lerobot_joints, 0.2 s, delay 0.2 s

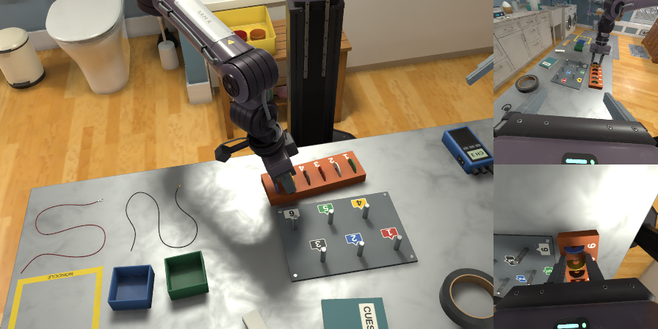R joints 91 34 -102 71 -72 19 27, 570 -167 38, -6 27 -96, -98 -21 0, 36. L joints 54 65 -42 92 -61 31 -130, 569 213 211, 29 -83 -47, -94 -33 0, 110. Torso joints 723. Camera 1198 -235 787, -67 -1 -74, 7 100 -7
{"right_j1.pos": 91.2, "right_j2.pos": 33.9, "right_j3.pos": -102.1, "right_j4.pos": 71.2, "right_j5.pos": -72.2, "right_j6.pos": 18.8, "right_j7.pos": 27.2, "right_grip.pos": 33, "left_j1.pos": 54.5, "left_j2.pos": 64.9, "left_j3.pos": -42.2, "left_j4.pos": 92.2, "left_j5.pos": -60.9, "left_j6.pos": 31.3, "left_j7.pos": -130.1, "left_grip.pos": 100, "t1.pos": 723.3}

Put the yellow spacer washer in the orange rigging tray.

{"right_j1.pos": 95.4, "right_j2.pos": 29.4, "right_j3.pos": -108.1, "right_j4.pos": 73.2, "right_j5.pos": -72.8, "right_j6.pos": 14.7, "right_j7.pos": 32.8, "right_grip.pos": 30, "left_j1.pos": 54.5, "left_j2.pos": 64.9, "left_j3.pos": -42.2, "left_j4.pos": 92.3, "left_j5.pos": -61.0, "left_j6.pos": 31.3, "left_j7.pos": -130.0, "left_grip.pos": 100, "t1.pos": 723.3}
